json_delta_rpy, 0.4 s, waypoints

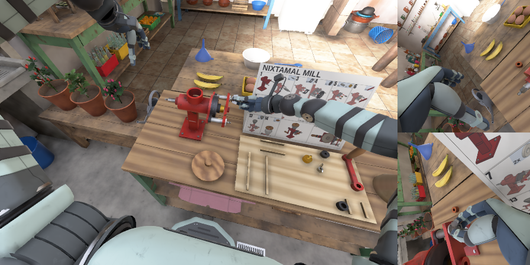R 614 -18 170, 4 100 -2, 56 -4 -83, 10, tips 13 27 104, 20 49 105, 5 50 105, -8 37 47. L 556 306 346, 0 0 -100, -100 0 0, 81, tips 13 10 103, 18 -89 104, 3 -89 105, -11 -90 102. Base. Camera 125 17 606, 56 13 -82, 23 -97 0

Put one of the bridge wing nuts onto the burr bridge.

{"right": {"position": {"x": -1.1, "y": 1.0, "z": -4.1}, "rotation": {"roll": -0.2, "pitch": 28.8, "yaw": -0.1}, "grip": 0.00, "thumb": {"thumb_x": 2.9, "thumb_y": 13.9, "thumb_z": -4.5}, "index": {"index_x": -1.9, "index_y": -5.7, "index_z": -2.4}, "middle": {"middle_x": 0.0, "middle_y": -6.1, "middle_z": -2.5}, "ring": {"ring_x": 0.0, "ring_y": -0.4, "ring_z": 0.0}}, "left": {"position": {"x": 0.2, "y": 0.1, "z": -0.2}}, "base": {"forward": 0.0, "left": -0.1, "turn_left": 0.0}}
